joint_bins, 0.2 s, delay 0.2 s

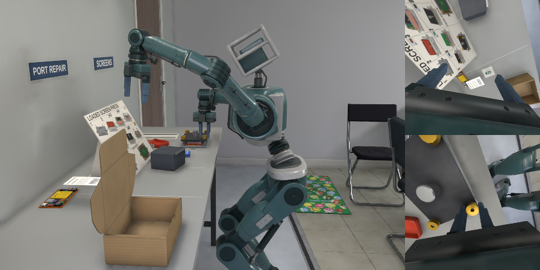R joints 86 48 -75 138 -83 99 -166, 290 -147 62, 1 2 -100, -97 23 -1, 27. L joints 145 42 -127 63 -59 105 -120, 493 376 331, 12 -2 -99, -72 69 -10, 110. Torso joints 271. Base. Camera 119 1688 504, 10 -97 -23, -100 -10 -1

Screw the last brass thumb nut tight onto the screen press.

129 126 129 126 130 129 128 39 128 128 128 128 128 128 128 255 128 128 128 128
